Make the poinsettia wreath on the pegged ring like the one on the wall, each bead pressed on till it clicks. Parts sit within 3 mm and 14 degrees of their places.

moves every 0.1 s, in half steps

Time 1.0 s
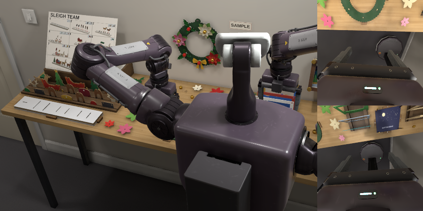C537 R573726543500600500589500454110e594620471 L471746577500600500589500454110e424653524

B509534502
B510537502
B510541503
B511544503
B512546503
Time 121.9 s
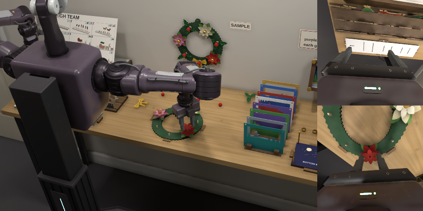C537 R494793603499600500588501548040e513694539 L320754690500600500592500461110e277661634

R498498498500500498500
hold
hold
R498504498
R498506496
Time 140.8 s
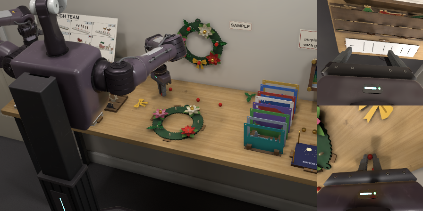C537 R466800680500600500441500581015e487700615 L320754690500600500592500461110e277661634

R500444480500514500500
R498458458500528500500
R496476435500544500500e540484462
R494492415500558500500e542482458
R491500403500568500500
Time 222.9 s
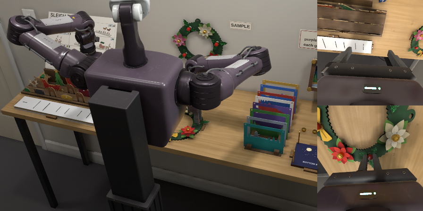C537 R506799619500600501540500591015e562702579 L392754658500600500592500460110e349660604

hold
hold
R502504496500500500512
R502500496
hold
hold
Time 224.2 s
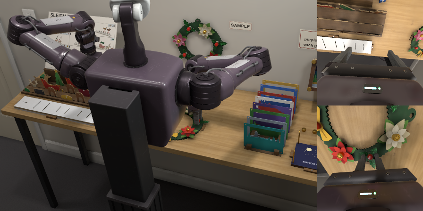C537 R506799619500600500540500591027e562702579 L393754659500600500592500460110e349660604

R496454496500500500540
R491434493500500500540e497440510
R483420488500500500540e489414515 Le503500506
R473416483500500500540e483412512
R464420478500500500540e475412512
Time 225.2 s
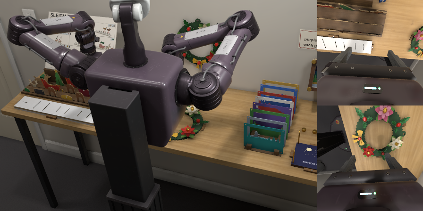C537 R485765608500600500541500591090e550669585 L392754659500600500592500460110e349660604

R435482464e450484523
R449492471e452474516
R464496478e465482511
R481498488e483496506
hold
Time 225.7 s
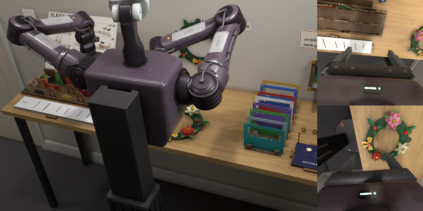C537 R474763603500600500541500591090e540664589 L392754659500600500592500460110e349660604

hold
hold
hold
hold
hold
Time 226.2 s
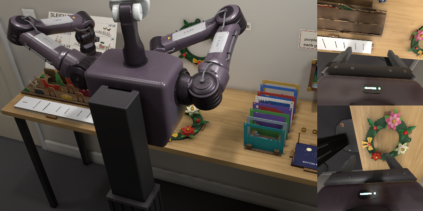C537 R474763603500600500541500591090e540664589 L392754659500600500592500460110e349660604

hold
hold
hold
hold
hold
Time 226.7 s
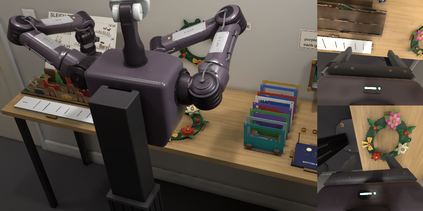C537 R474763603500600500541500591090e540664589 L393754659500600500592500460110e349660604

done
